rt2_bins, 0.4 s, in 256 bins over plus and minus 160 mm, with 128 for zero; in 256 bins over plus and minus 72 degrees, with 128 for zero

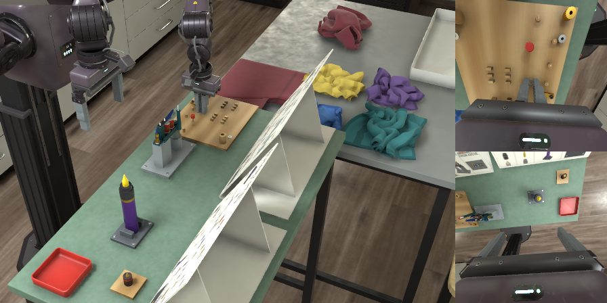R 442 -289 327, 0 0 -100, 0 -100 0, 110. L 420 190 23, 0 0 -100, -100 -1 0, 9. Base. Camera 1134 -1083 1047, -34 69 -63, 90 44 0

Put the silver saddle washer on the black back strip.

0 128 128 128 128 128 128 0 129 112 179 128 128 128 239 128 128 128
